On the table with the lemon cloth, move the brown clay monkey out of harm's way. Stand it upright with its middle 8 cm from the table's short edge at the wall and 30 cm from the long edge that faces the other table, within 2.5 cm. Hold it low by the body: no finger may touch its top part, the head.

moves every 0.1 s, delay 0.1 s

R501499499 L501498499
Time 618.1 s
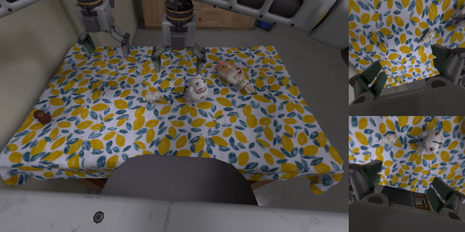C555 R504583353501600499600499494112e596538315 L444582375500600500600500495112e376539302

hold
L501499499
hold
L501500498500499500500
L501500498500498499500
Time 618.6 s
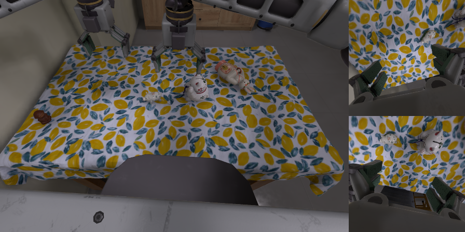C555 R504583353501600499600499494112e596538315 L444582375500600500600500495112e376539302

L501501498500498499500e501506502
L502501499500498499500e502507503
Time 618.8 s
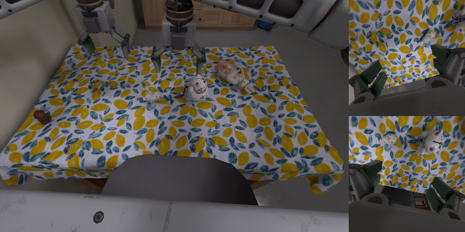C555 R504583353501600499600499494112e596538315 L444583374501600500600499497112e375540302

L502501499500498499500e502507503
L502501499500497499500e501507502
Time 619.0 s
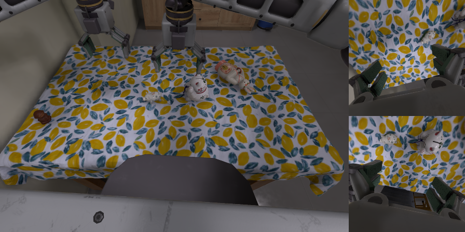C555 R504582353501600499600499494112e596538315 L445583374501600499600499498112e375541302

L501503498499496499500e501507502
L501503498499496498500
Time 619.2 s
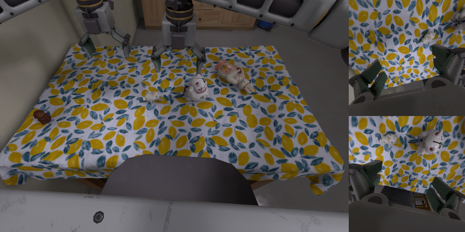C555 R504582353501600499600499494112e596538315 L445584374502600499600498501112e375542302

L501503498500496498500e500510501
L501503498500495498500
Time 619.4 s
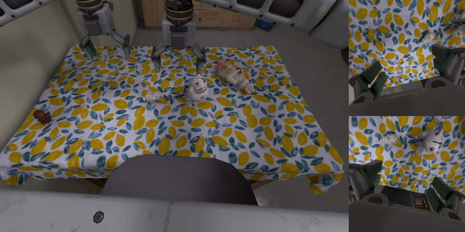C555 R504582353501600500600499494112e596538315 L445585374504600499600496504112e375544302

L501504498499495498500e501512502
L501504499499495498500e500513501
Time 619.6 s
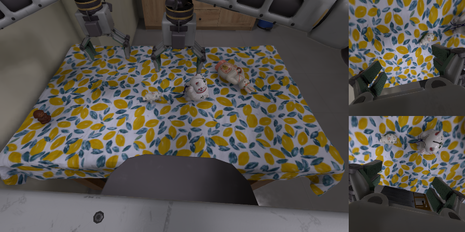C555 R504582353501600499600499494112e596538315 L445586374505600498600495508112e374546301

L500505498499494498500e500514501
L500505498499493498500e499513500
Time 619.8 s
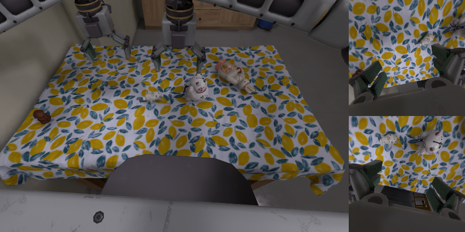C555 R504582353501600500600499494112e596538315 L445588374507600498599493511112e374549301

L499506498499493497500e500513499
L498506498499493497500e499515498
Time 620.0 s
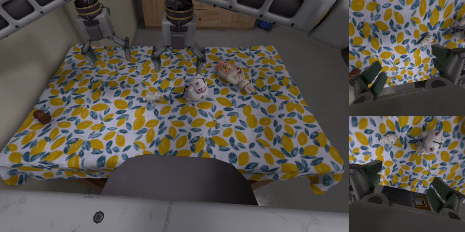C555 R504582353501600499600499494112e596538315 L444589374509600498598492517112e373551301

L497505498499492498500e499515498
L497506498499492498500e499513498
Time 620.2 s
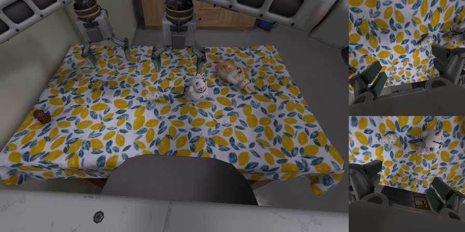C555 R504583353501600500600499494112e596538315 L444592374511599497597490522112e373556300

L497508497499492498500e499515498
R501497499 L496506498499491497500e499515497
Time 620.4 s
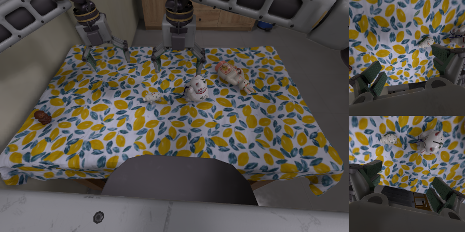C555 R504583353501600499600499494112e596538315 L443593373513599497595488528112e372558299

L494507498498490497500e499516496
L493507498498490498500e499515496
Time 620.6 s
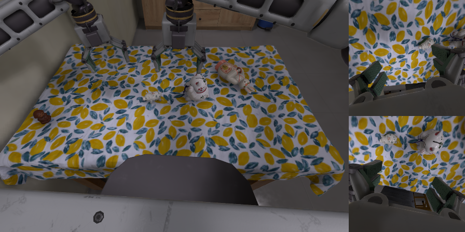C555 R504582353501600500600499494112e596538315 L442594373515599497593487535112e371561297

L492508497498489498500e499517495
L491508497498489498500e498516494
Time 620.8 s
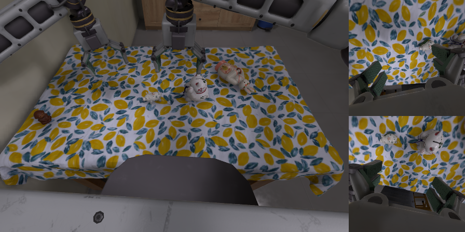C555 R504583353501600500600499494112e596538315 L440596373517598497590486542112e371564296

L490508497498489498500e498513494
L490508497498488498500e498515493
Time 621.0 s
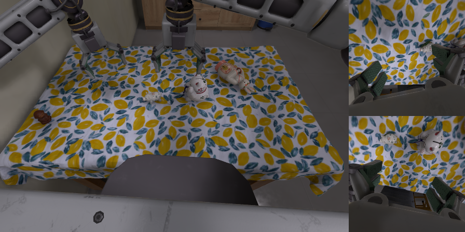C555 R504582353501600500600499494112e596538315 L438598372519598497585485550112e370567294

L489508497498488499500e499515493
L487509496497488499500e498516491
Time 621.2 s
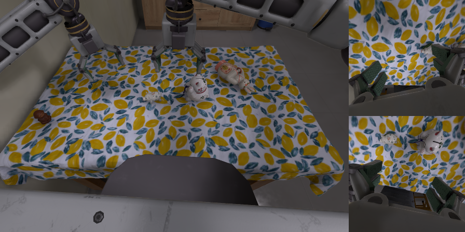C555 R504582353501600499600499494112e596538315 L435600372521598497580484558112e369570292

L486508496497487499500e498514491
L485509496498487499500e497513490
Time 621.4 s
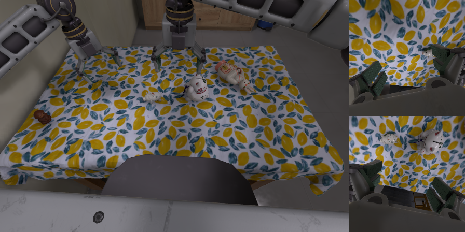C555 R504583353501600500600499494112e596538315 L432603371522597497574485565112e368573289

L484508496498487499500e497512490
L483509495497487500500e498513490
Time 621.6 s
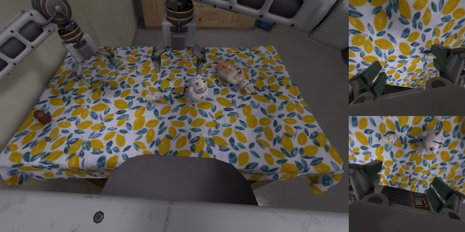C555 R504583353501600499600499494112e596538315 L429605371523597498568486572112e367576286

L483508495497486500500e498512490
L482508494497486500500e497511488
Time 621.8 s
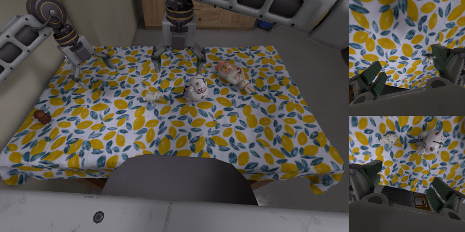C555 R504583353501600500600499494112e596538315 L425607370524597498560487579112e366578284

L481508494497486500500e497511488
L480508494498486501500e498510489
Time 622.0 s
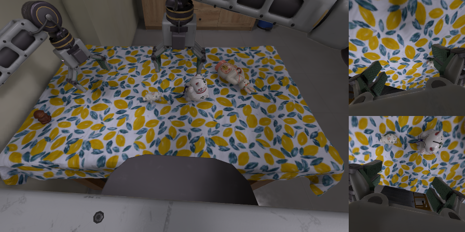C555 R504583353501600499600499494112e596538315 L421609369524597498551489585112e365580281

L480508493498487501500e498510488
L479507492497487501500e498508489
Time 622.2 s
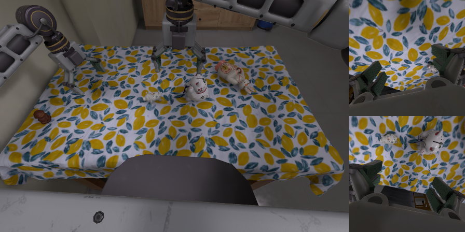C555 R504582353501600499600499494112e596538315 L416611368524597499542490590112e364582277

L478507492497486501500e498508489
L478507492497486502500e498507489
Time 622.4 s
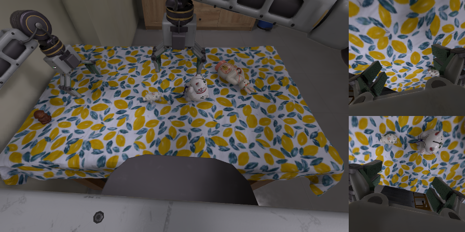C555 R504583353501600500600499494112e596538315 L412613366524597499533493594112e363583274

L479506491497487502500e497505488
L479505491498487502500e497505488
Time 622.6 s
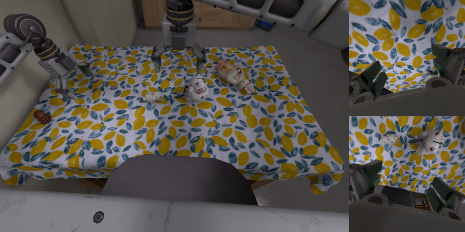C555 R504583353501600499600499494112e596538315 L407615365523597500523495597112e362584271

L478505491498487502500e498506488
L478505490498487503500e498505489
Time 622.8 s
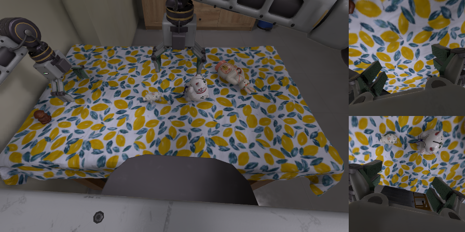C555 R504583353501600499600499494112e596538315 L402617363522598500513497599112e361585268

L479504490498487503500e498503490
L479503490498487503500e498503490
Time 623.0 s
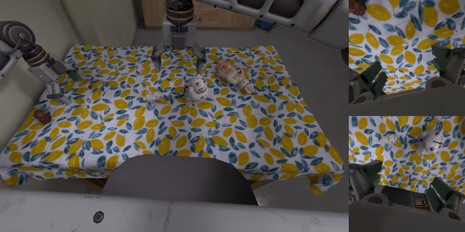C555 R504582353501600500600499494112e596538315 L397618361520598501503498600112e360585265

L479502490498488503500e498502491
L480502490498489503500e498502491
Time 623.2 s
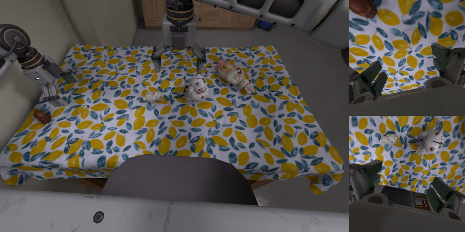C555 R504582353501600499600499494112e596538315 L392619359518598501493500600112e360585262

L481502490498489503500e499501492
L481501490498489503500e499501492
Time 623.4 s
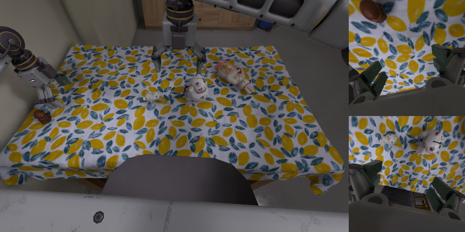C555 R504582353501600499600499494112e596538315 L388620357516599501485501599112e359585259

L482500490498489503500e498500492
L483500491499490503500e497498492
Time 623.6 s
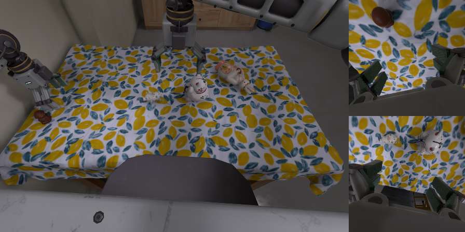C555 R504583354501600500600499494112e596538315 L384620355514599501477502597112e358585257

L483499491499491503500e498498493
L483499491499491503500e498498493
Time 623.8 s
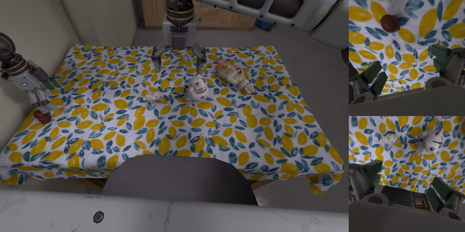C555 R504583353501600499600499494112e596538315 L380621354512599501470502595112e358585255

L485499491499491503500e498498494
L486498491499492503500e498498495
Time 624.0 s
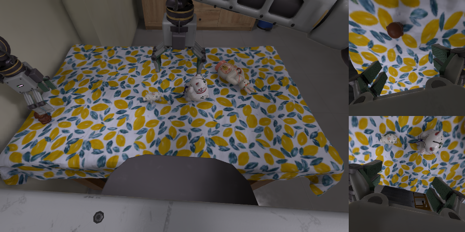C555 R504583354501600500600499494112e596538315 L376621352510600501463503593112e357584253

L487497492499492503500
L488498492499493503500
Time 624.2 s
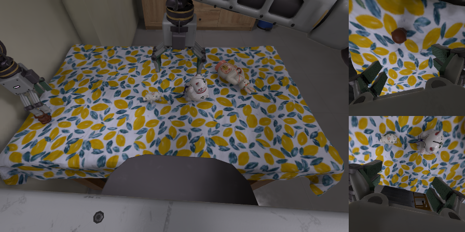C555 R504582354501600499600499494112e596538315 L373621350508600501458502591112e357584251

L489498493499494503500
L490497493499494503500
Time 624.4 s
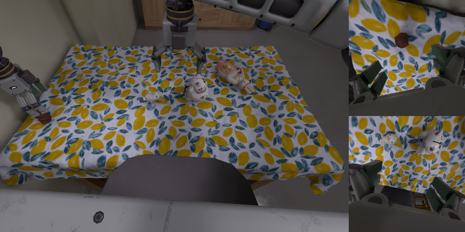C555 R504582354501600499600499494112e596538315 L371621349506600501453502588112e357584250

L491497493500494502500e498495496
L492497494500495502500
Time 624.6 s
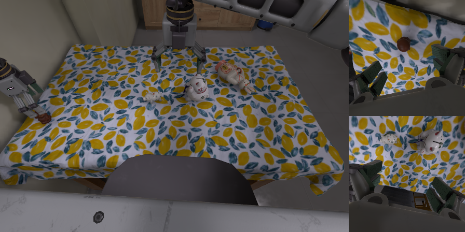C555 R504582354501600499600499494112e596538315 L368620348504600500449502586112e357583249

L492497495500496502500
L493498495499496502500
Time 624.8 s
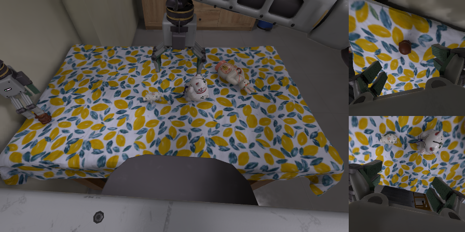C555 R504583354501600500600499494112e596538316 L366620347503600501446501584112e356583248

L495498495499496502500
L496497496500497501500e498495499
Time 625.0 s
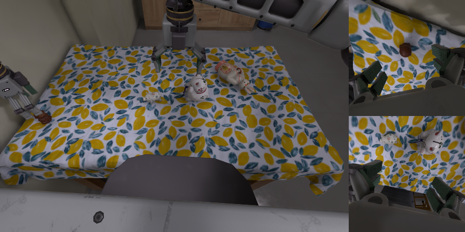C555 R504583354501600500600499494112e596538316 L365620346501600500443501582112e356583247

L497497497500498501500
L498497497500498501500
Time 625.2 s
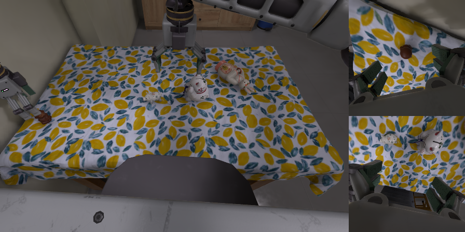C555 R504583354501600499600499494112e596538315 L364620345501600500442501581112e356582247

L499498498
L500498498
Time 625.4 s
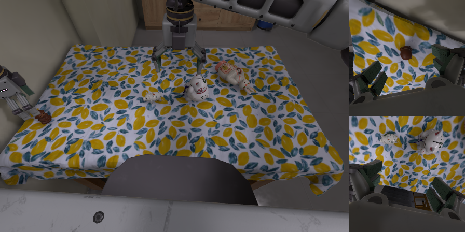C555 R504583354501600499600499494112e596538316 L363620345500600500440500580112e356582246

hold
hold
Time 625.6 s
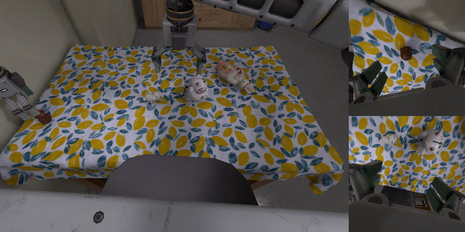C555 R504583354501600499600499494112e596538316 L363620345500600500440500580112e356582246

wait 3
L501496498
hold
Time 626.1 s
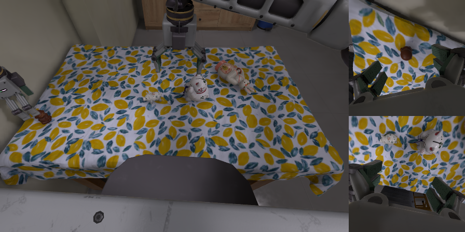C555 R504583354501600499600499494112e596538315 L363620345500600500440500580112e356582246

hold
hold
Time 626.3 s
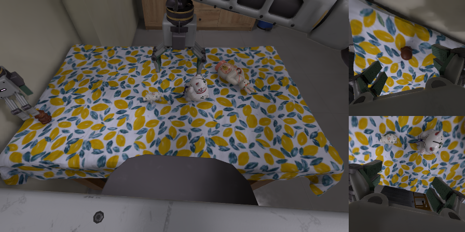C555 R504583354501600500600499494112e596538316 L363619345500600500440500580112e356582246

L501507498500500500460e497493498
L501517497500500500460e495488496
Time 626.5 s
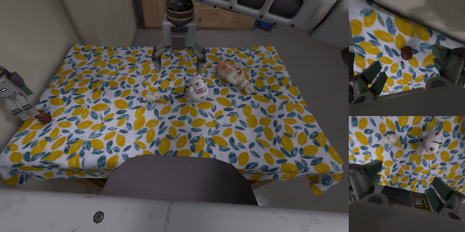C555 R504583354501600499600499494112e596538316 L363621345500600500440500580112e355581246

L501527497500499500460
L501531498501499500467
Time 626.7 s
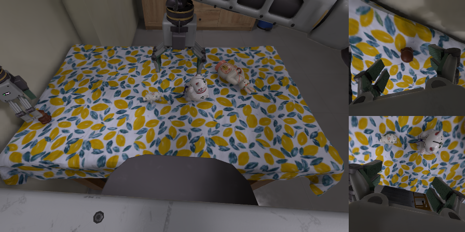C555 R504583354501600500600499494112e596538316 L363626345500600500440500580085e355580245

L501530498
L501525498
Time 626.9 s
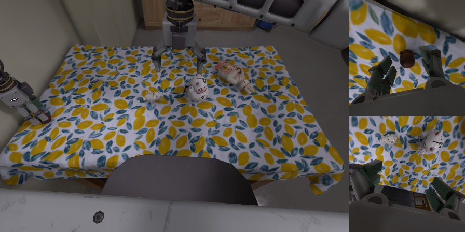C555 R504582354501600500600499494112e596538316 L363634344500600500440500580070e356582244

L500517498
L500509499
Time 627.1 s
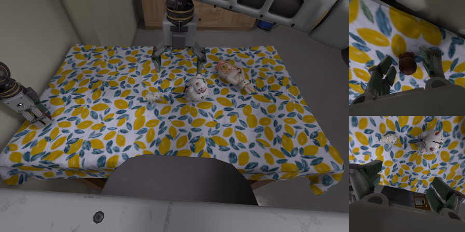C555 R504582354501600500600499494112e596538316 L363638344500600500440500580070e356583243

L501503499
hold
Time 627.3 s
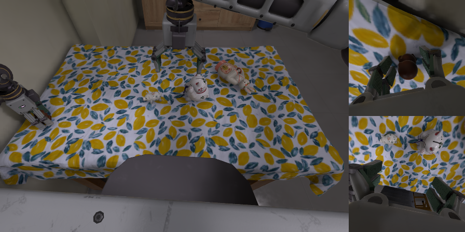C555 R504582354501600500600499494112e596538316 L363639344500600500440500580070e356583243

hold
hold
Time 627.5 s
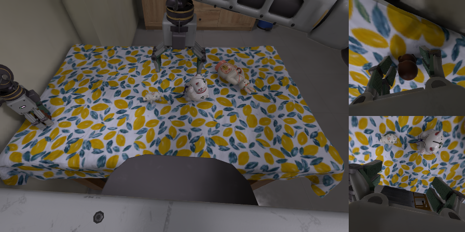C555 R504583354501600500600499494112e596538316 L363639344500600500440500580070e356583243

hold
hold
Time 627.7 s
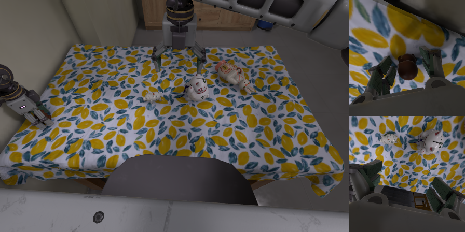C555 R504583354501600500600499494112e596538316 L363639344500600500440500580070e356583243

L501498499500500500470
hold
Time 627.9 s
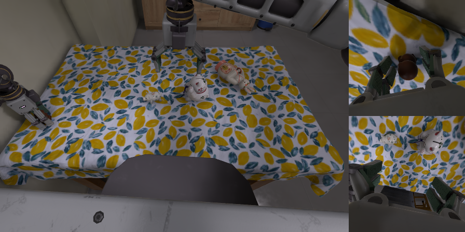C555 R504583354501600499600499494112e596538316 L363639344500600500440500580070e356583243

hold
hold
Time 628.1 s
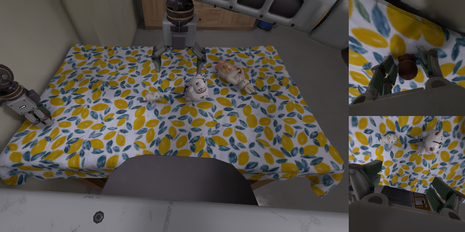C555 R504583354501600499600499494112e596538316 L363639344500600500440500580044e356583243

hold
hold
